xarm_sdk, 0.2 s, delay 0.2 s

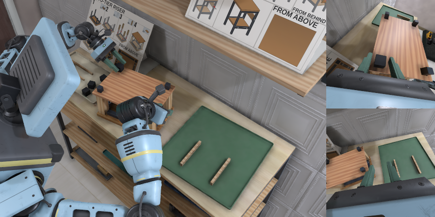R 584 -161 288, 72 27 -64, 35 -94 -1, 36. L 609 248 176, 40 -68 -61, -87 -50 -1, 47. Base. Camera 157 -818 1158, 36 56 -74, 85 -53 1
right.set_servo_cartesian([583.9, -160.8, 287.9, -179.4, -50.0, 19.9])
right.set_gripper_position(277)
left.set_servo_cartesian([608.9, 248.3, 175.8, -179.5, -52.1, -60.4])
left.set_gripper_position(365)
base.move(0.0, 0.0, 0.0)

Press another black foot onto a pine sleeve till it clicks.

right.set_servo_cartesian([584.0, -160.8, 287.7, -179.4, -49.9, 19.8])
left.set_servo_cartesian([604.4, 254.7, 195.5, -179.6, -52.0, -59.8])
base.move(0.1, 0.1, 0.0)
